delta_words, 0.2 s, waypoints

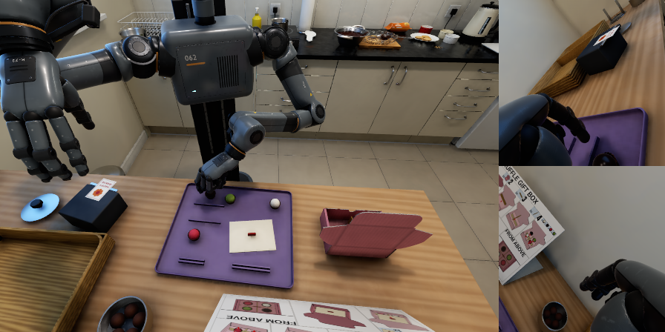R -278 242 280, 0 100 0, 27 0 -96, 96, tips 17 -13 122, 29 106 123, 6 107 125, -18 107 121. L -125 568 442, -16 97 -16, 81 22 55, 30, tips 17 -14 124, 26 -77 125, 6 -44 74, -13 -40 66. Camera 1481, 0 73 69, 100 1 0

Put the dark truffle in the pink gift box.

R right 0 L left 3 down 19 away 4 open 1t500501500i500498500m500500500r500500501
